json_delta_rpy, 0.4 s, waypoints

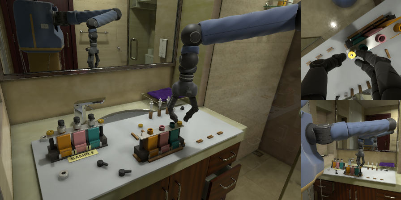R 668 -423 956, 0 0 -100, 69 72 0, 25, tips 0 -24 177, 15 23 178, -15 23 178. Base. Camera 192 242 1348, 67 -65 -37, -68 -73 6

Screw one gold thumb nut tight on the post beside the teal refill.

{"arm": {"position": {"x": 1.8, "y": -0.8, "z": -0.5}, "rotation": {"roll": -0.4, "pitch": -0.1, "yaw": 44.8}, "thumb": {"thumb_x": 0.0, "thumb_y": 0.1, "thumb_z": 0.1}, "index": {"index_x": 0.0, "index_y": 0.4, "index_z": 0.1}, "middle": {"middle_x": 0.0, "middle_y": -0.2, "middle_z": 0.0}}}
